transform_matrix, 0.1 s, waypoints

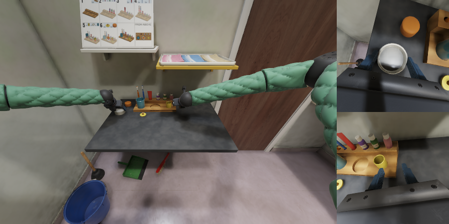R 880 -66 87, 79 20 -57, 25 -97 0, 49. L 876 382 31, 57 0 -82, -1 -100 0, 79. Base. Head 0 34. Camera 152 2 515, 82 0 -57, 0 -100 0
right matrix: 0.557 0.248 0.792 0.880 0.141 -0.969 0.204 -0.066 0.818 -0.002 -0.575 0.087; gripper: 0.049
left matrix: 0.820 -0.006 0.573 0.876 -0.007 -1.000 -0.001 0.382 0.573 -0.003 -0.820 0.031; gripper: 0.079
base: 0.000 0.000 0.000
head: 0.000 0.602

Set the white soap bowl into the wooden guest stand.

right matrix: 0.555 0.247 0.794 0.880 0.137 -0.969 0.206 -0.066 0.820 -0.005 -0.572 0.087
left matrix: 0.815 -0.001 0.579 0.876 -0.002 -1.000 0.000 0.382 0.579 -0.001 -0.815 0.031; gripper: 0.071
base: 0.000 0.001 0.000
